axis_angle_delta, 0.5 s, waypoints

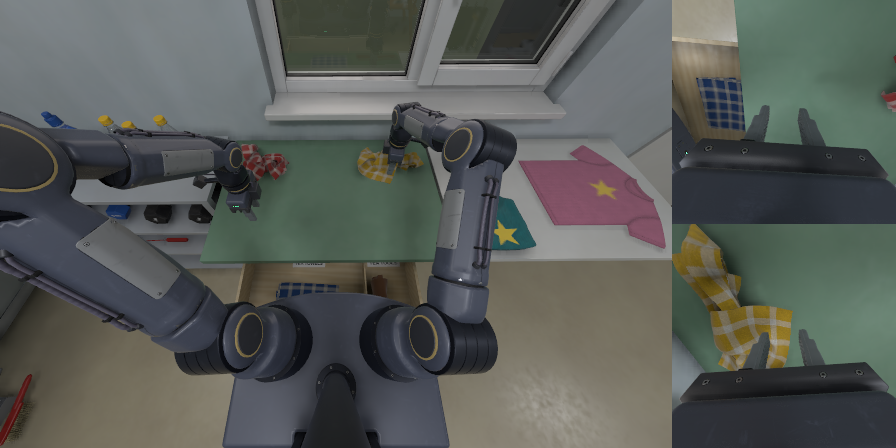R 655 -208 845, 7 0 -100, -98 18 -7, 40. L 412 249 911, 0 0 -100, 100 0 0, 40. Base. Head 0 60. Camera 40 0 1481, 50 0 -87, 0 -100 0

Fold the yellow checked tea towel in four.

right position: 2.0 -1.6 -6.1; rotation: 0.03 0.28 -0.96 14.2
left position: 0.0 0.0 0.0
base: 0.0 0.0 0.0
